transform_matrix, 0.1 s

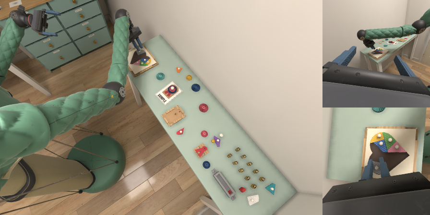R 839 11 71, -4 -51 -86, -100 8 0, 19. L 570 371 267, 49 -87 -7, -83 -43 -37, 110. Base. Camera 288 -581 936, 30 23 -92, 59 -81 -1
right matrix: -0.065 -0.997 -0.039 0.839 -0.857 0.076 -0.510 0.011 0.512 0.001 -0.859 0.071; gripper: 0.019
left matrix: -0.290 -0.825 0.485 0.570 -0.235 -0.430 -0.872 0.371 0.928 -0.367 -0.070 0.267; gripper: 0.110
base: 0.000 0.000 0.000

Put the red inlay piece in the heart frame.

right matrix: -0.057 -0.998 -0.032 0.834 -0.857 0.066 -0.511 0.002 0.512 -0.002 -0.859 0.082
left matrix: -0.289 -0.825 0.485 0.571 -0.235 -0.430 -0.872 0.371 0.928 -0.366 -0.069 0.267
